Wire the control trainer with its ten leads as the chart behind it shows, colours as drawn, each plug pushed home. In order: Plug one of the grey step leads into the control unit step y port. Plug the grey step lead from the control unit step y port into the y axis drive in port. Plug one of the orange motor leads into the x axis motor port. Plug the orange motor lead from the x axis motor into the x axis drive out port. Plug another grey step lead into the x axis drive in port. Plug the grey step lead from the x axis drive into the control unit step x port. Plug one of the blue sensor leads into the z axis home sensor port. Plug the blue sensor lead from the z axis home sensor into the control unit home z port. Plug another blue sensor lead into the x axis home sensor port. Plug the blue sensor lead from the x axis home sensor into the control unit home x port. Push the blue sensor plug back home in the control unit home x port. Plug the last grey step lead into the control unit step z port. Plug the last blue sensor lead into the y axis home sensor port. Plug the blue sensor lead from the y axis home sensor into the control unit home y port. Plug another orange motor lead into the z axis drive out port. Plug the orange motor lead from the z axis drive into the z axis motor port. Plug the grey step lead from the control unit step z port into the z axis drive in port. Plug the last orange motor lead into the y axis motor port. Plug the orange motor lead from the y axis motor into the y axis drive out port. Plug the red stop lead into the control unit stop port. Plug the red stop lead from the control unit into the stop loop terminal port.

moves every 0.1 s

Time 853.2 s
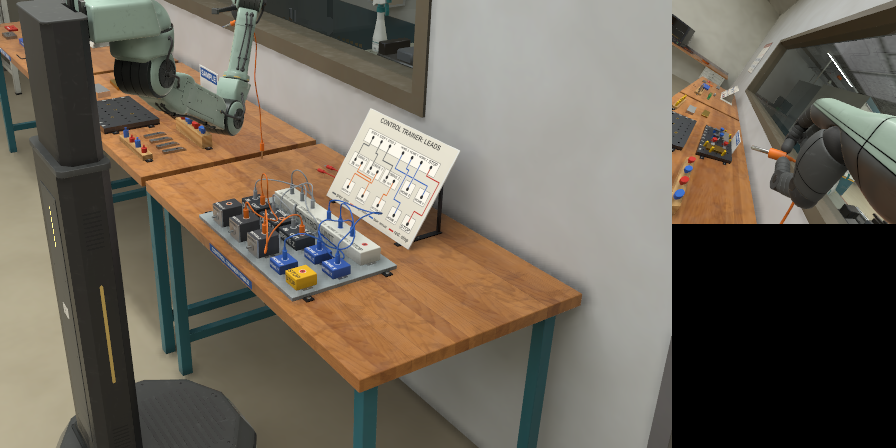C526 R426644904489581557487442580001t523541628i525568631m508554575r487552567e424688805

hold
hold
hold
hold
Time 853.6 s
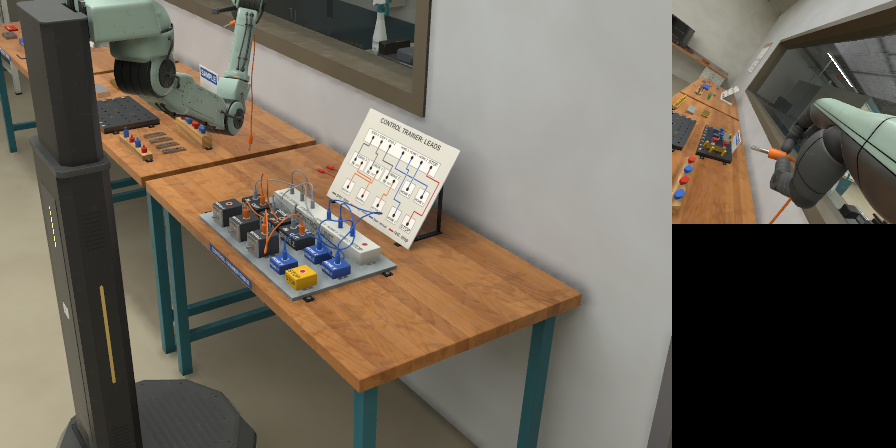C526 R426644904489581557487442580001t523541628i525568631m508554575r487552567e424688805

hold
hold
hold
hold
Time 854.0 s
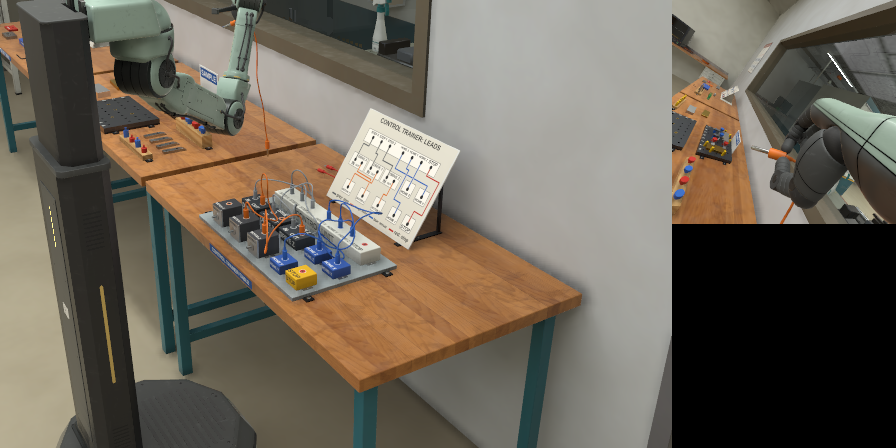C526 R426644904489581557487442580001t523541628i525568631m508554575r487552567e424688805

hold
hold
R500498500
R500494500e499495500
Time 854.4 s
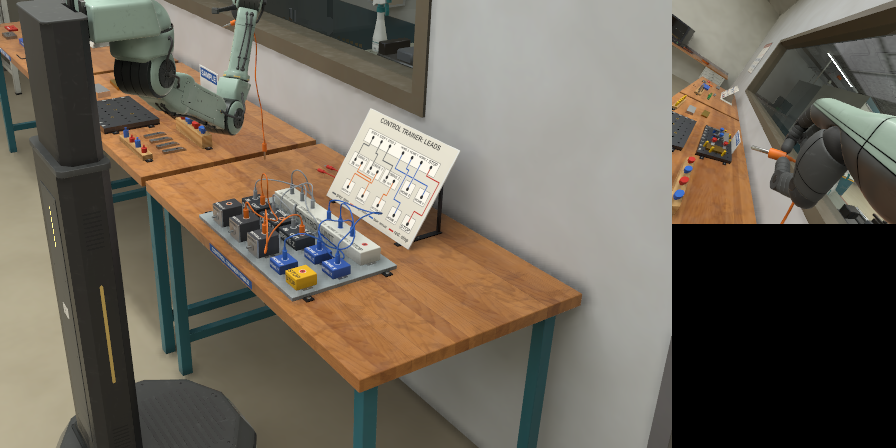C526 R426644904489581557487442580001t524541628i525568631m508554575r487552567e424688805

R500488500e499489500
R500483499e499483500
R500478499e500479501
R500474500e500476502
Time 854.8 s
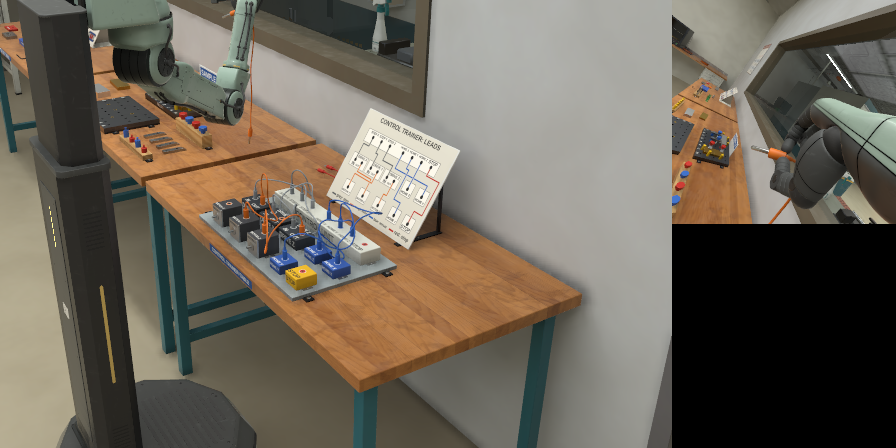C526 R426635904489581557487442580001t524541628i525568631m508554575r487552567e424680805

R500475500e500476502
R500478500e499479501
R500481500e499481500
R500481500e499481500
